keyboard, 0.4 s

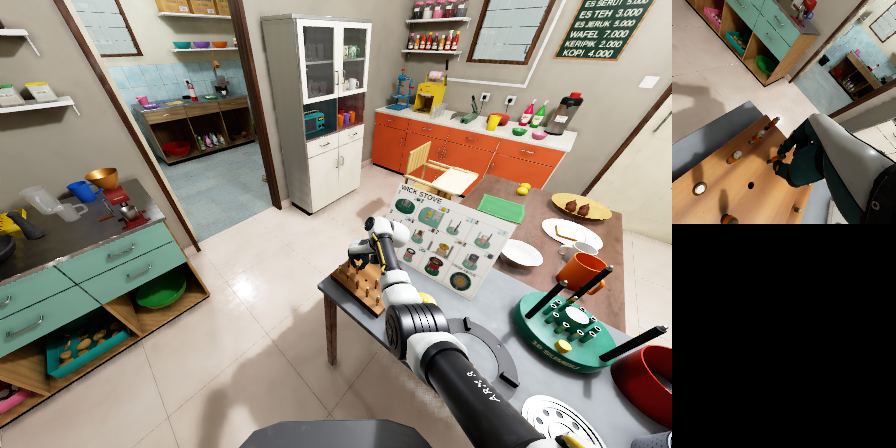R 79 655 547, 0 100 1, -87 0 49, 1, tips 15 34 124, 16 56 126, 6 44 71, -10 40 63, -21 40 56. Base. Head -1 39. Camera 727, 0 64 77, 100 0 0

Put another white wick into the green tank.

> d3 r32 s1 e2 x1 index 0 -1 0 middle 0 0 -3 ring 0 0 -3 little 0 0 -2
